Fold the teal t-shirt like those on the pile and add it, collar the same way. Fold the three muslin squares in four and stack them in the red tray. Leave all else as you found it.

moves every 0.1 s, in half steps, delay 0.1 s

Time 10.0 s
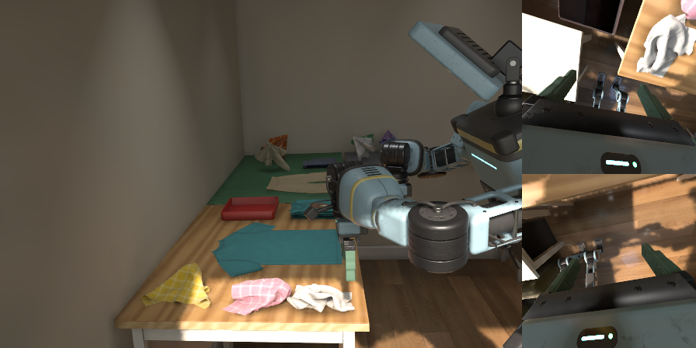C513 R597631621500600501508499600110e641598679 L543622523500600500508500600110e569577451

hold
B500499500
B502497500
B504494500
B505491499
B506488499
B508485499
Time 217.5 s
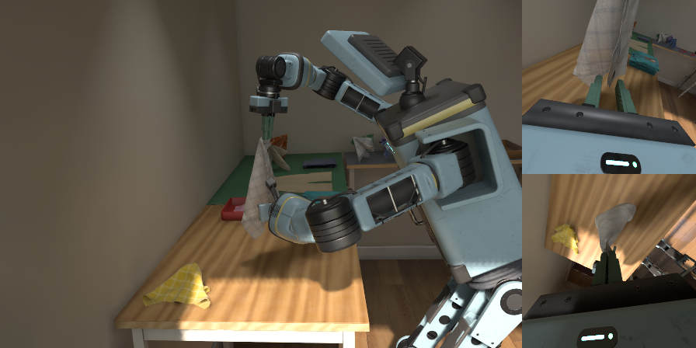C513 R500563637489599500583509554002e557524693 L501613624486520597599500515024e531586499

L499506526
L500502513
hold
hold
L498500499500500500493
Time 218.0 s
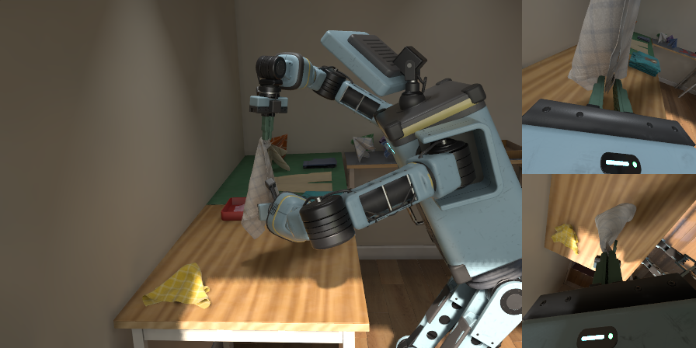C513 R500563637489599500583509554002e557524693 L501614629485520597599500515017e529586503

hold
hold
L500500500500500500497
hold
hold
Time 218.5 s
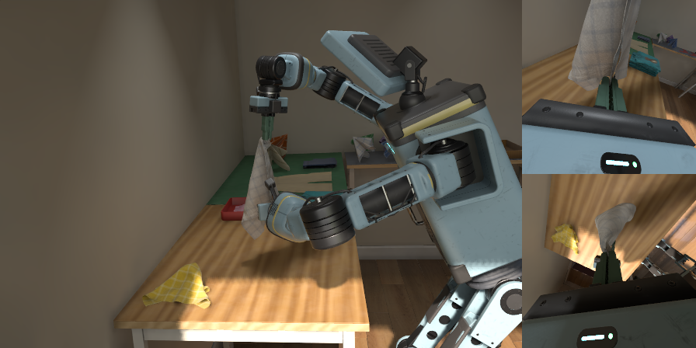C513 R500563637489599500583509554002e557524693 L501614629485520597599500515003e529586503

hold
L500500500500500500495
hold
hold
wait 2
R501502503500494500500 L501498498496500500500
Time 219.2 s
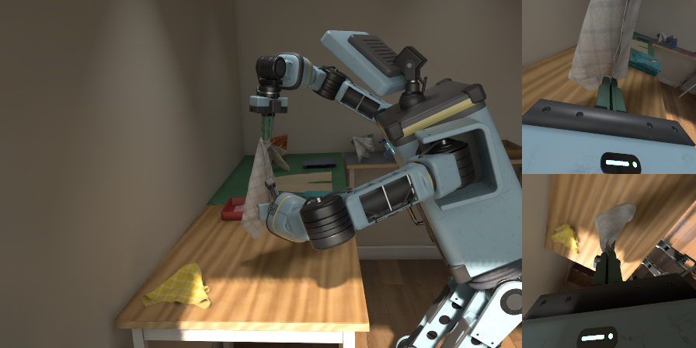C513 R500563637489599500583509554002e557524693 L501614629485520597599499515002e529586503

R502502505502484501500 L501498494492502498500
R505504509503476499500 L502496490487504498500
R506506512503470499500e504504511 L502496486485504499500
R505508513503466499500e505504513 L503492484483502499500
R507508512503466499500 L505492485484502497500
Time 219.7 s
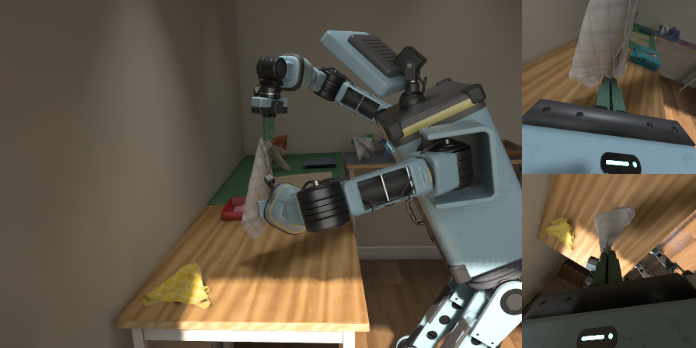C513 R501564639490599500571508570002e557525696 L501613626488530595599500513002e527571503

R507508512503466499500 L504490487483504499500
R507510512504466497500 L505494485483504499500
R509508513503466499500 L505490485483504499500
R509510513503466499500 L507490486484504497500
R509510513503466499500 L506490487484504497500
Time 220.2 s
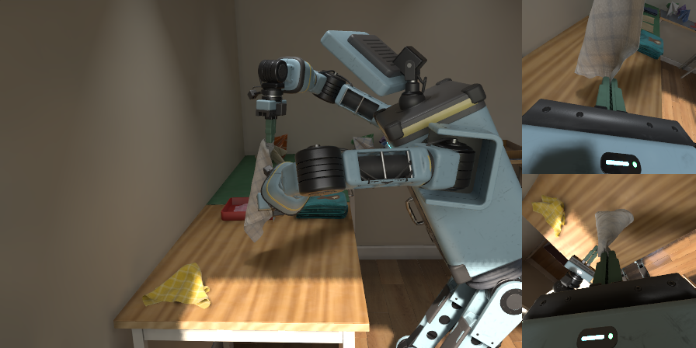C513 R503566642491600499545505589002e558529700 L502610622491544589599501510002e527554505

R510512511504466500500 L506490487483504499500
R512510512504466500500e507506514 L507490486483504499500e507456508
R512510512504466497500e507506514 L509490486485504499500e510464507
R512512512503466499500e507508514 L509490486485504499500e506462505
R511512514503466499500 L508488488483504499500e509462509
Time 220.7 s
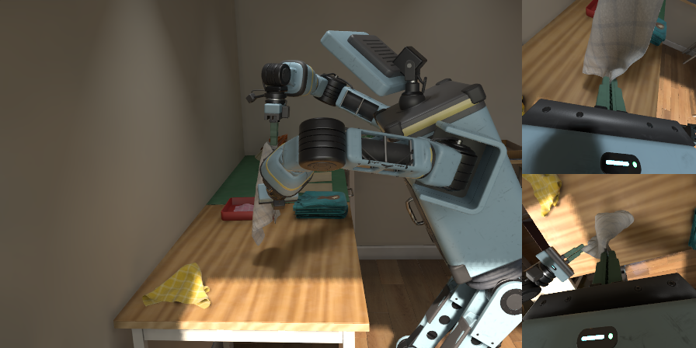C513 R506569646493600499514502599002e559531704 L504607618494557582600501507002e529542507

R511512514503466499500 L508490488484504497500e508470506
R512510512503466499500 L508488488483504499500e508472506
R512512512503466499500 L509488486483504499500e509470509
R514514513503466499500 L510488487483504499500e510468511
R514514513503466499500 L510488489480504499500e509470513
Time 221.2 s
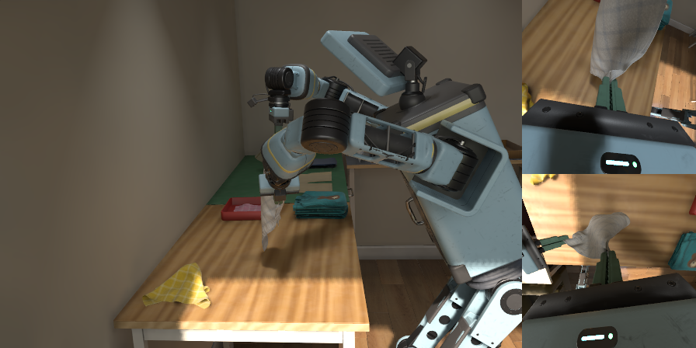C513 R510573649494600499481499598002e561535709 L507604615498570572600500503002e532533509

R513514515503466499500 L510486489478504500500e509472513
R515514514501466498500 L511484490478504500500e509472513
R515516514501466498500 L512486488478504500500e507476517
R518516513503466499500 L512484488479504501500e507480514
R518518513503466499500 L514486489478506500500e506482516
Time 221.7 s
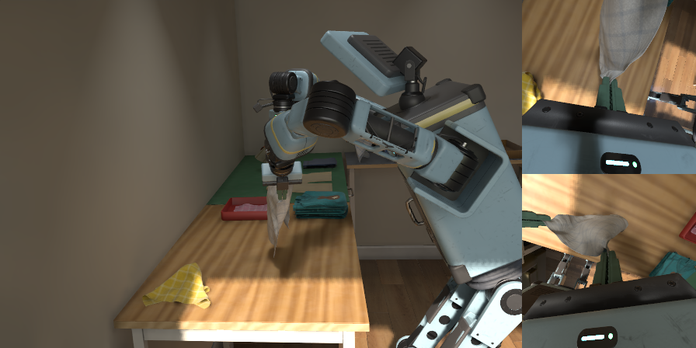C513 R514577653495600499451499587002e563538714 L510601612500583556600501500002e534527513

R518514513501466498500 L516484490478506500500e505482518
R519518516501466498500 L516484490478504500500e504486515
R520518514500466500500 L516482490478504500500e507482519
R520520514500464500500 L517484488478506500500e509478524
R520518514503466499500 L517482488478506500500e506484520
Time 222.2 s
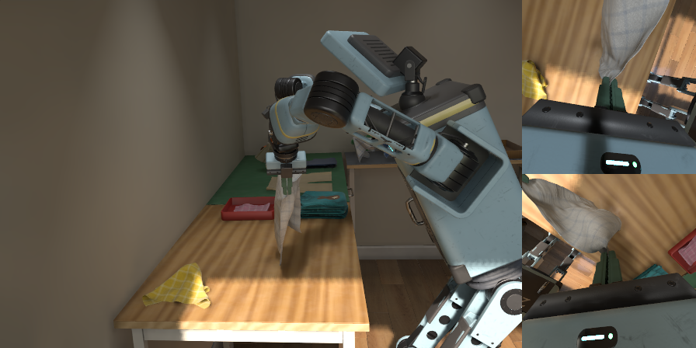C513 R519582657497600498425499566002e567543719 L514596609501593538600501495002e536521518

R523520513503466499500 L519482489478504500500e502490519
R523522513501466498500 L518482491478504500500e503488521
R524520514501466498500 L518480491477504502500e502490523
R524520514501466498500 L520482492478504500500e499496521
R524522514501466498500 L520482490478506500500e502492523
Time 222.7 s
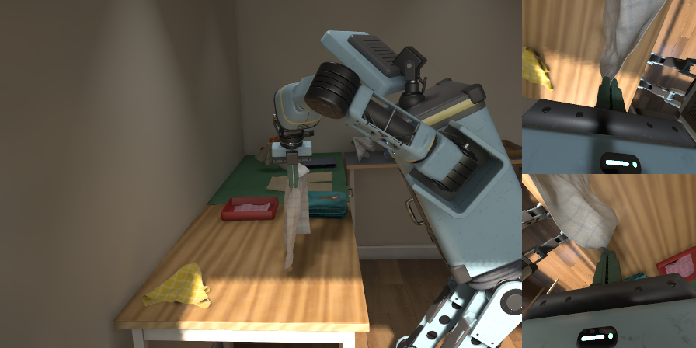C513 R525587660499600499408499539002e571547723 L519591606501599517600501491002e536519523

R521520512502468501500 L520482492479504501500e505488527
R521518512502472501500 L517484493482504500500e503492521
R515512510500480500500 L513486495487504500500e500498513
R508510506501486498500 L509492495491502500500e497504507
R504506502
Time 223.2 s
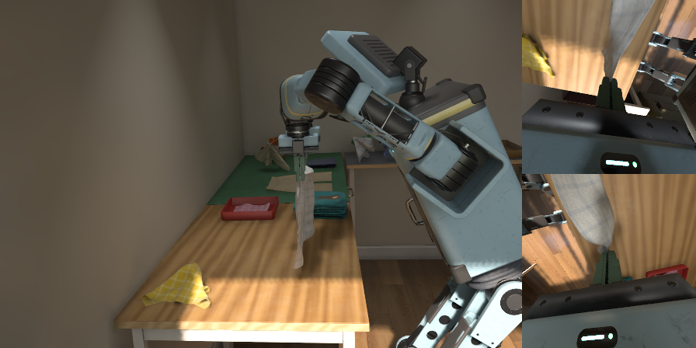C513 R531592664499600499401499514002e574550727 L523587604500600501599500488002e537518528

R502500501500498500500 L500498500
hold
hold
hold
hold
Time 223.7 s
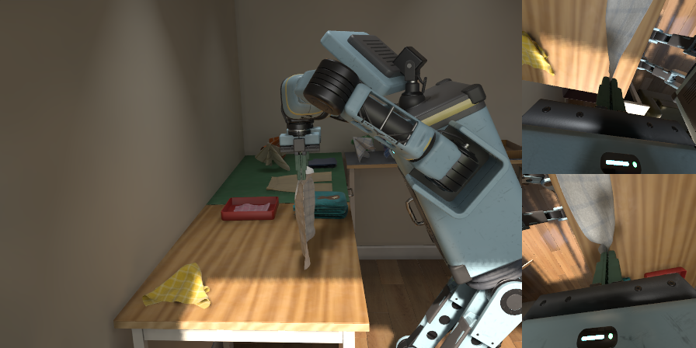C513 R531592664499600499401499512002e575550727 L524586603500600500599500488002e537518528

hold
hold
hold
hold
hold
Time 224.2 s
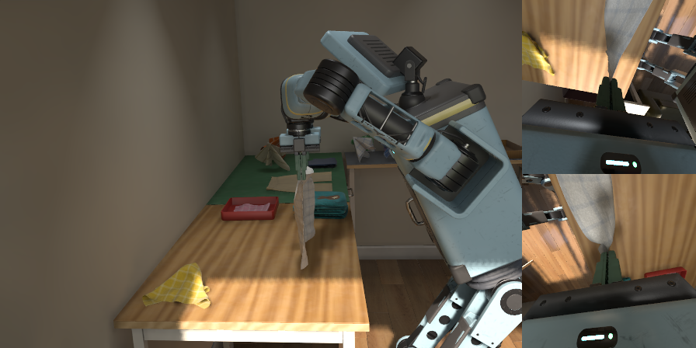C513 R531592664499600499401499513002e575550727 L524586603500600500599500488002e537518528

hold
hold
hold
hold
hold
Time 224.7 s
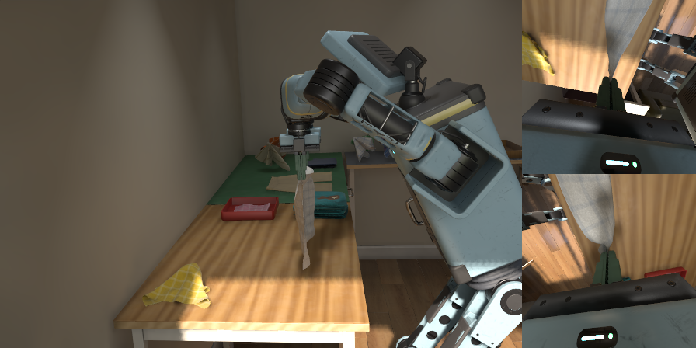C513 R531592664499600499401499513002e574550727 L524586603500600500599500488002e537518528

hold
hold
hold
R505508504 L505508494
R509518509 L508518488
R502526510 L500526491
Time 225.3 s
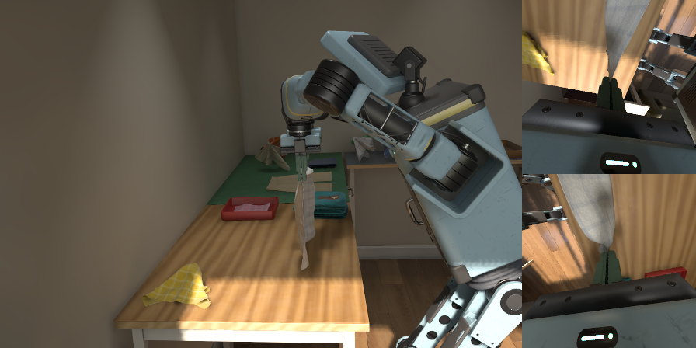C513 R532594665499600499401499513002e576551728 L524588602500600500599500488002e536518527

R488532507 L487532496
R472534507 L472536498
R460534505 L460536501
R451534505 L453534506e485522517
R446538505 L448538506
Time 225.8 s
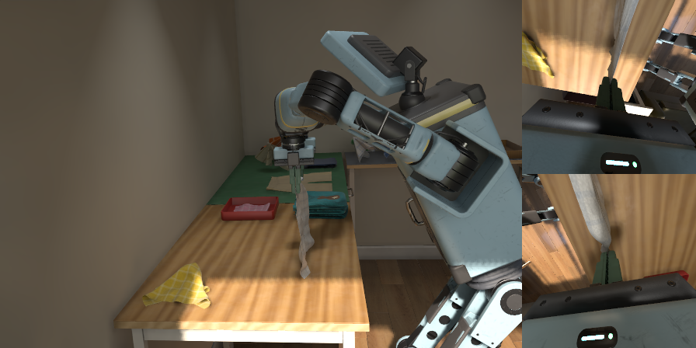C513 R524603666500600499401500512002e573556727 L516597602501600500599499488002e532524529

R444542506 L446542507
R444546506e474514481 L444548506
R443550508e476514482 L442552506
R441552507e476518482 L444554506
R442552506 L444554506
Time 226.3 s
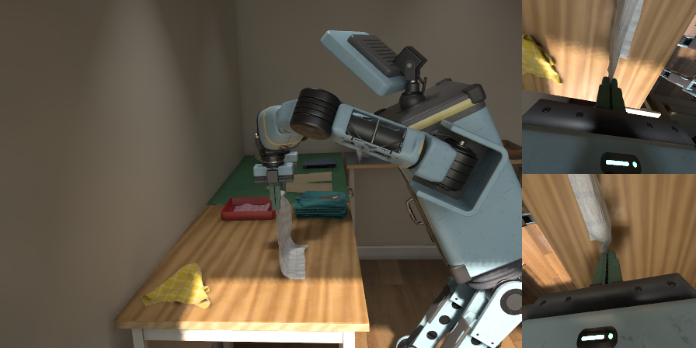C513 R509616668500600499401500512002e565560722 L501611604501600500599499488002e527535534

R441550507 L444550506
R441550507 L442550506e485542531
R442550506e484512482 L442552506e488544534
R444546506e473520469 L444548506e491546533
R448544506 L449546505
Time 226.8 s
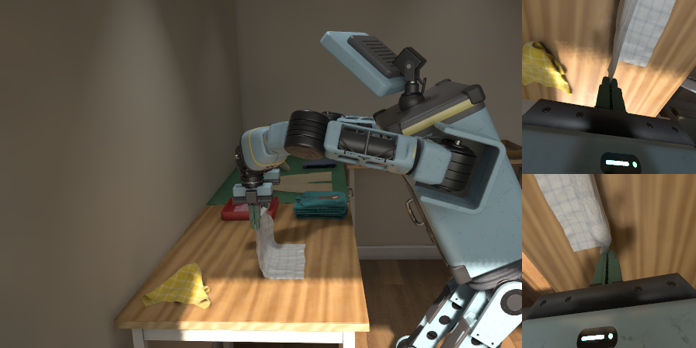C513 R493630670500600499401500512002e557566714 L486625606501600500599499487002e523548542

R454538504 L454538504
R463536504 L463536504
R471522504 L471524504
R481516502 L483516503
L493506501
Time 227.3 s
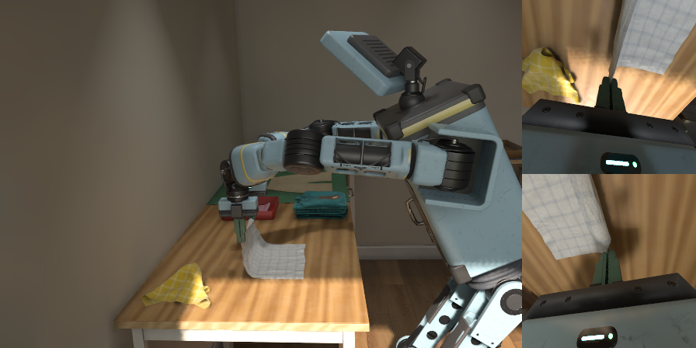C513 R484638671500600499401500512002e552571707 L476633608501600500599500488002e523557549

L498502499
hold
hold
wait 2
R509496504 L511496501
R523492507 L522494504
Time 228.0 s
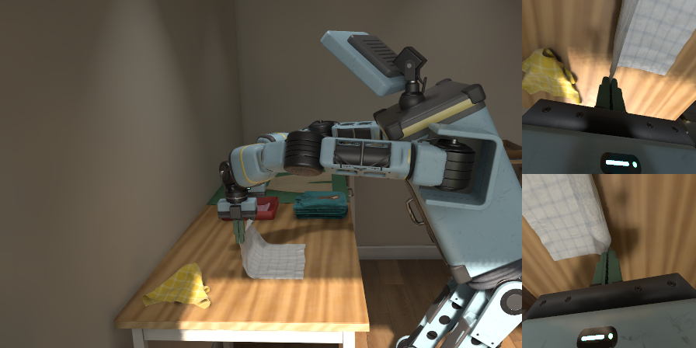C513 R484638671500600499401500512002e552571707 L476633607500600500599500488002e522557548

R540492508 L539494507499500506500e501470483
R553498510 L552500507500500513500e504454478
R559506506 L558506503501500521500
R557516501 L560516500502500523500
R554528499 L559530497501500525500
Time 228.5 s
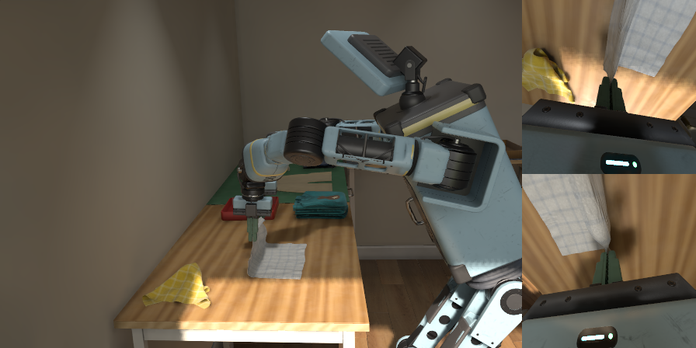C513 R496638673499600499401499512002e560571717 L489633609488599501599512488002e524546543

R549536499e525506523 L558540494501500527500e500488496
R548540496 L555544495502500528500e496512494
R546538496 L551544495502500528500e496518505
R544540496 L547544494502500528500e498518519
R540538495 L543542494502500528500e496532522
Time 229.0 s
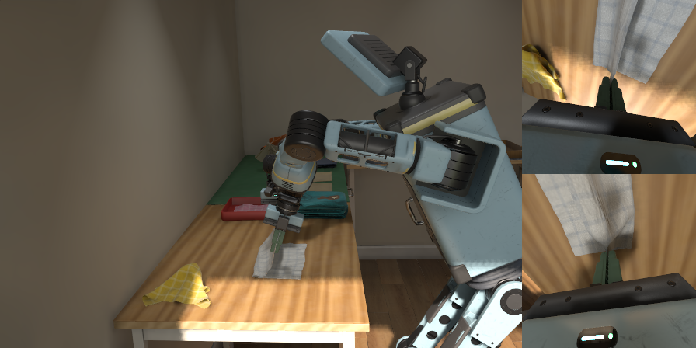C513 R510648672499600499401500512002e566574723 L504644607464593503592536488002e523547544

R537536496 L537540496501500525500e492548512
R535536497 L533538496501498521500
R530534497 L529534496502498519500
R528532498 L526532497501500516500
R523524498 L521524499499500511500
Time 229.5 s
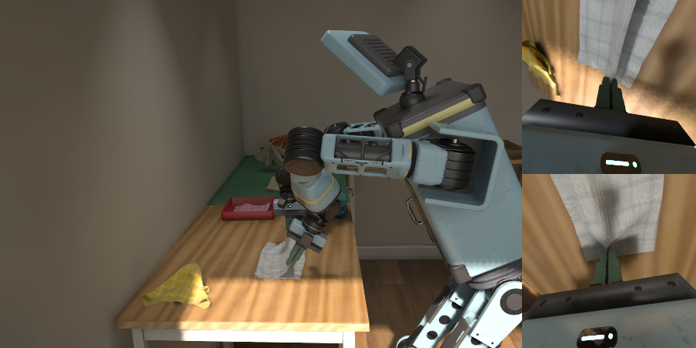C513 R519657671500600499401500512002e570578725 L513655606445584505583555489002e523559549

R517518497 L516518499500500504500e498530504
R512514499 L512512497501500503500e496532489
R507510499 L506508496e497526488
hold
hold
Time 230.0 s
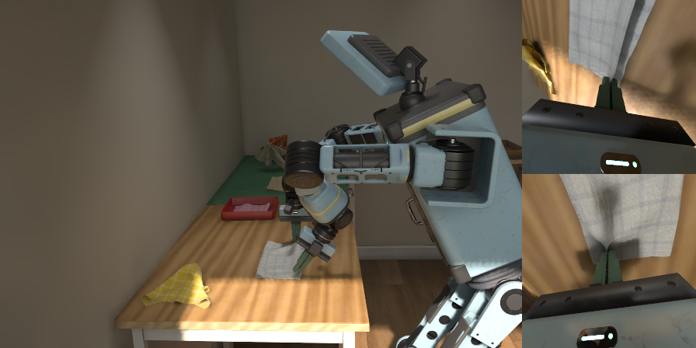C513 R523661670499600499401500512002e571580725 L517658606442581506581558490002e522565548

L500500500
hold
R500500500500500500510 L500500500500500500510
R500500500500500500505 L500500500499500502505
R502502501500500500503 L500500500499500502506
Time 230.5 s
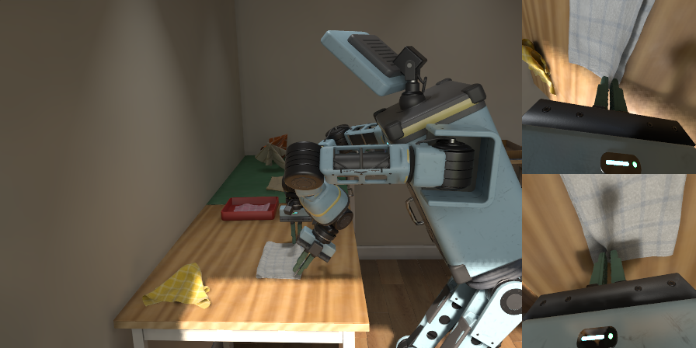C513 R523661670500600499401500512010e571580725 L517658606442581505580559489007e522565549

R503504499
R504504500500500500508 L502500501
R504502500
R504502500500500500506 L503500499501500498503
R504502500 L503500499
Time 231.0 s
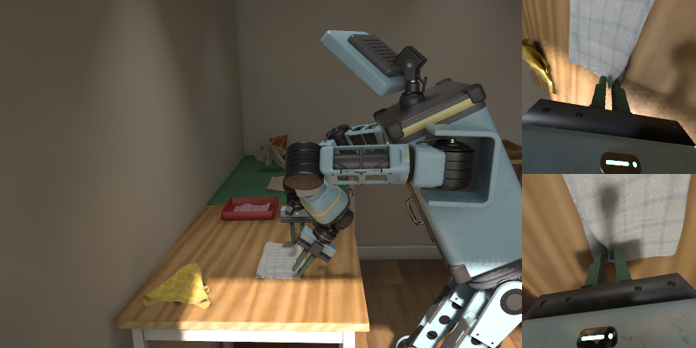C513 R524662670500600499401500512026e572580725 L517658606442581506580559489014e522565549

R504498500 L504498500
R504488500 L512490499
R503478499500500500503 L518482500
R503476499 L516482499
R500482500 L512486499
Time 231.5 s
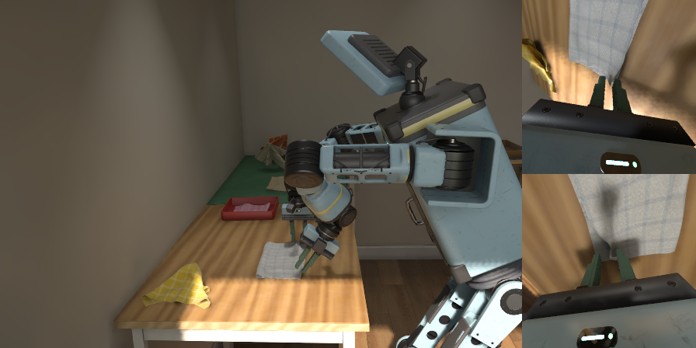C513 R525658670499600499401500512029e573579726 L520656605442581506581558489014e522564549

R500492500 L507492499
hold
hold
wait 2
R496490500500496500500 L498492504502496496503
R489478499500490500500 L497482505504490491506
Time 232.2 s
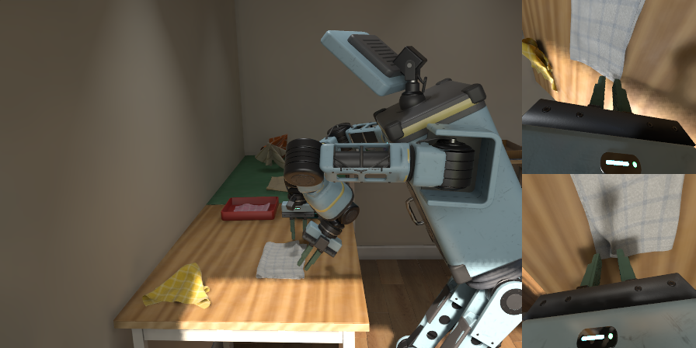C513 R525657670500600499401500512029e573578727 L521654605442581506581558490014e522563548

R482468500502482501500 L494472508507484486500
R480462499502476501503 L494466513509480480504
R477462498500474500500 L497466516510478478500
R474468499500476500500e487480494 L499472517510478478500
R475480497500474500500e485484490 L499484517509478480500
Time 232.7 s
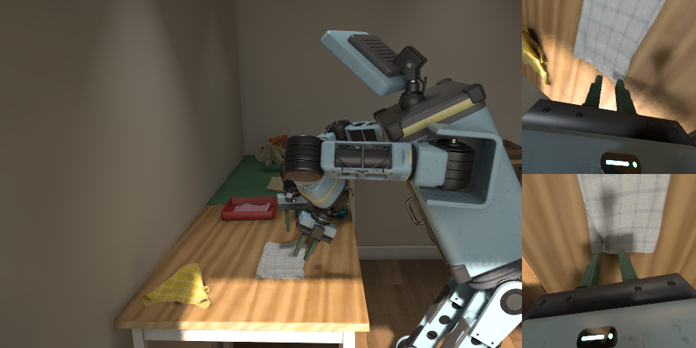C513 R520648670500600499400499493032e570573725 L520646608455589503589544508024e521559543

R474490494500474500500 L500492518509476482504
R469496490500472500500 L503498521509474486500e500506509
R467500486500470500503 L505500522508472488500
R464500483501470503500 L508500526505470489500
R462500477501470503500 L509500528505470489503
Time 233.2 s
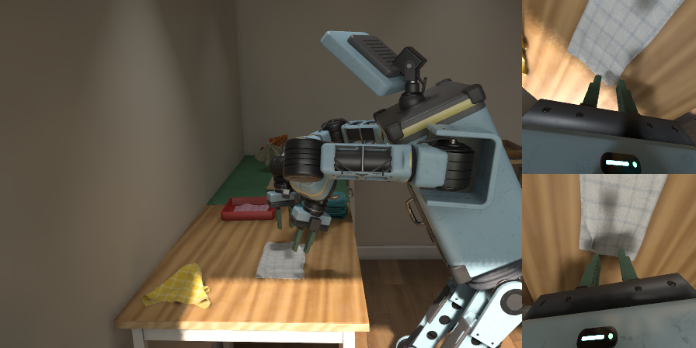C513 R511646667500600499406500466032e564573720 L521645614469595501590529534028e522562545

R462502473500470500500 L509502528507470490500
R461502470500470500504 L510502531507470490500
R462502469500470500500 L510504529507470490500
R465502468502470501500 L510502531507472490503
R467502467501470503500e471496464 L510502531505470489500
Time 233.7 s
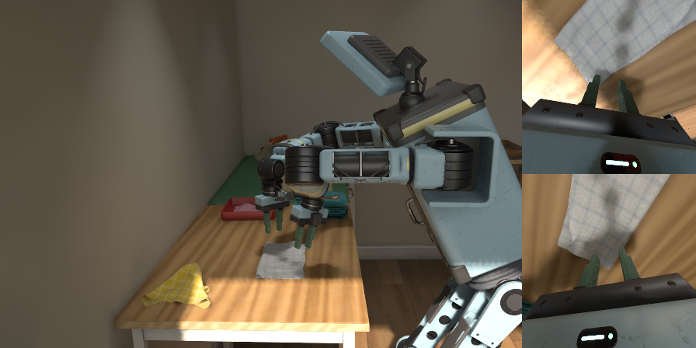C513 R501647660500600499419500441036e555574711 L524645622478598499579518559034e522567551

R472502467499470502500 L510502529505470489500
R479502470500470500500 L509504528507472490500e505512518
R482504472500470500503 L507504528507472490503e505510513
R488506474499470502500 L504506524507470490500e505514513
R495508478500468500500 L500508522504468491500
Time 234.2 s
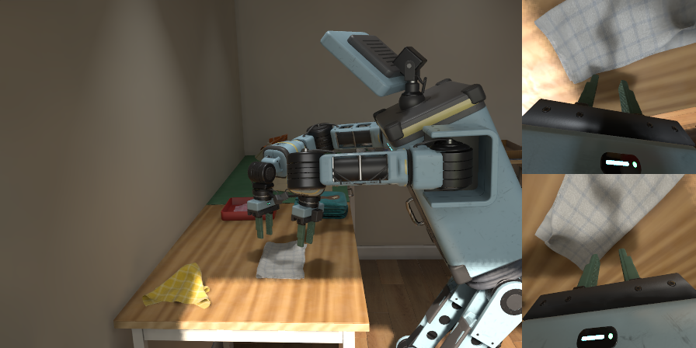C513 R494648651500600499439499421039e549574703 L526646630488599500560507579037e524571556

R497512479500468500500 L497510521503468493500
R499516479500470500500 L495516520503470495503
R498520481500470500500 L491522520501470494500
R497524483500468500503 L489524519501470494500
R499524484500470500500 L488524516502470496500
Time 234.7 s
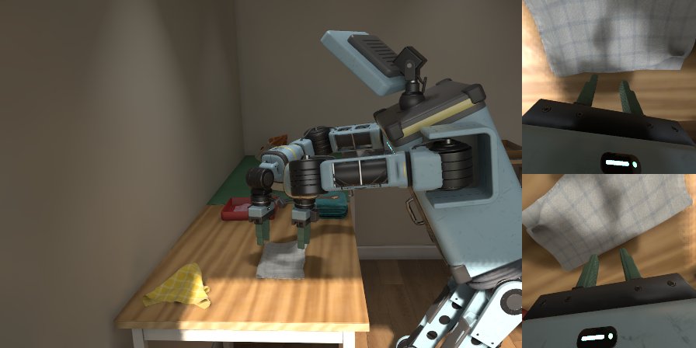C513 R494652646501600499465499406039e547577698 L525650636496600500535502594040e526577561

R500522487500474500500 L489522515502474496500
R500516491500482500500 L490516511502480496500
R498512495500488500500 L495512506501488498500
R499506497500494500500 L498506504501494498500
hold
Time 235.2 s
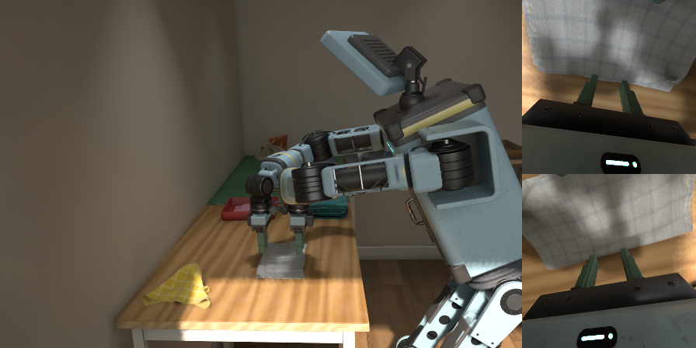C513 R493656643501600499484499401042e546580695 L522655639499600500516500599040e527581563

hold
hold
R500506500 L500506500
R500512500 L498512499
R500520500 L497520501e502504505
R500524500 L497522501
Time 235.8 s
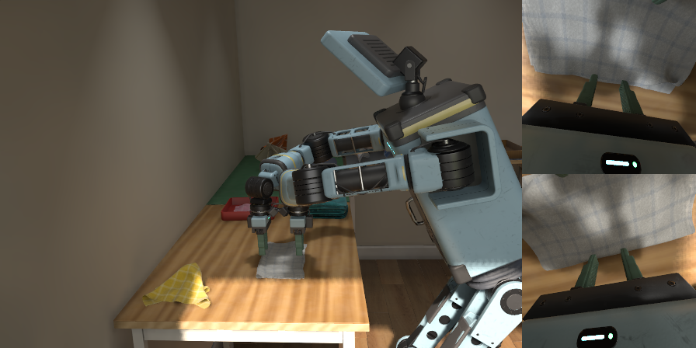C513 R493658643501600499484499401042e546581695 L522657639499600500516500599040e528582564

R501522498e498506495 L498522499
R500516500e498502495 L500518500
R500514500 L500514500
R500512500 L500510500
R500508500 L500508500
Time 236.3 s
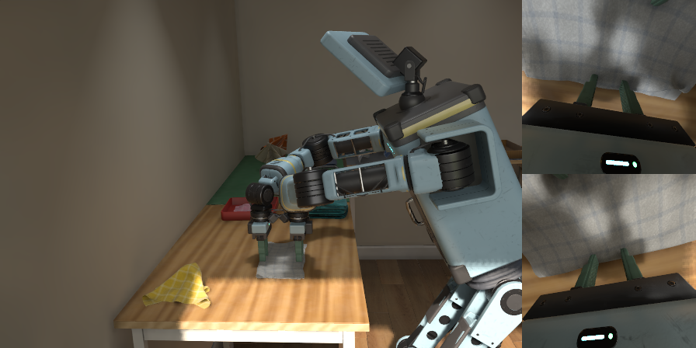C513 R493663643501600499484499401042e546583694 L522662639499600500516500599040e529584565

R500504500 L500504500
hold
hold
hold
R500504500500500500495 L500504500500500500496
hold
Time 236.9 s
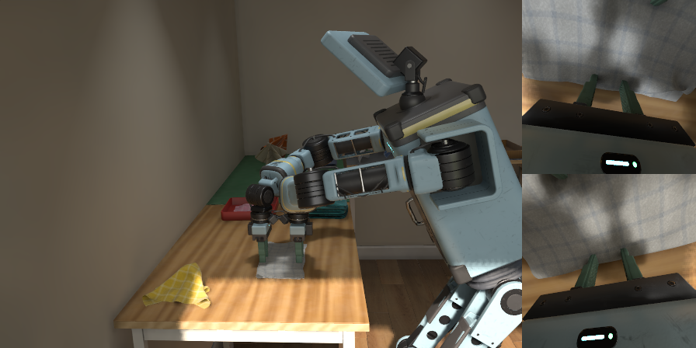C513 R493664643501600500484500401037e546583693 L522662639499600501516500599037e529584565

hold
hold
R500504500498500499495 L498504499500500500495
hold
hold
hold
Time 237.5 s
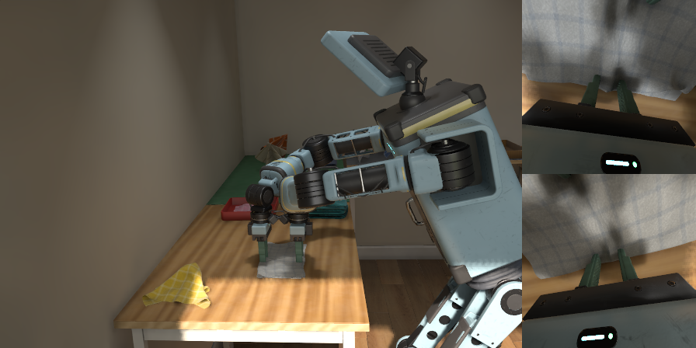C513 R493664643501600500484500401032e546583693 L522662639499600501516500599032e529584565

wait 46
R500504500500500500494 L501504498500500500494
hold
hold
L498504499
R500504500498500499495 L498504499500500500495
hold
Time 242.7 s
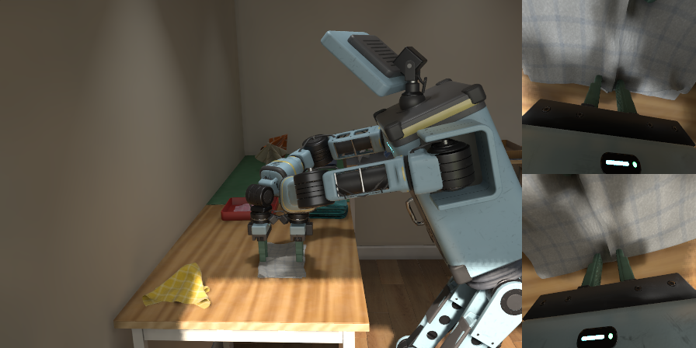C513 R493664643501600500484500401021e546583693 L522662639499600501516500599021e529584565

hold
R500504500500500500494 L500504500500500500494
hold
hold
R501504498498500499495 L500504500500500500495
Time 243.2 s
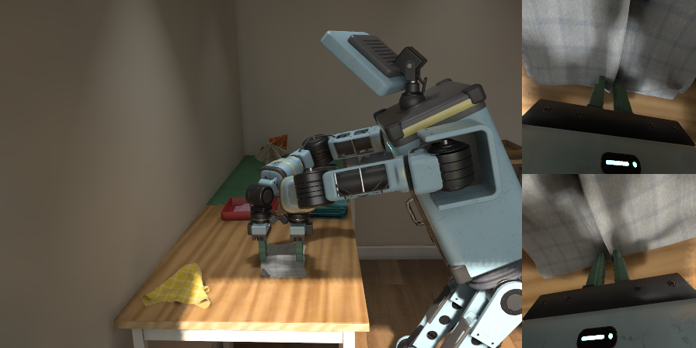C513 R493664643501600500484500401016e546583693 L522662639499600501516499599016e529584565

hold
R502504501
R502504501500500500496 L501504498500500500497
L501504498500500500497
hold
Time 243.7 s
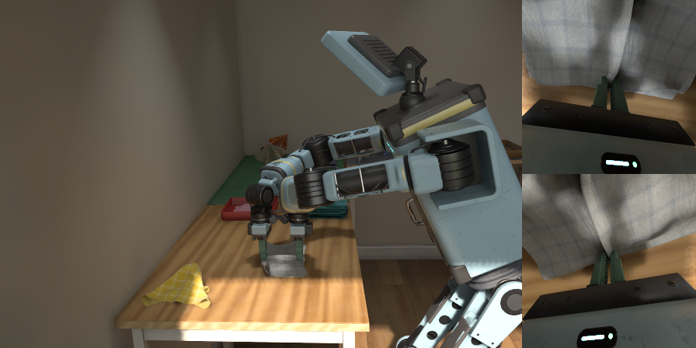C513 R493664643501600499484500401007e546583694 L522662639499600501516499599008e529584564

hold
L498504499498500499500
hold
hold
hold
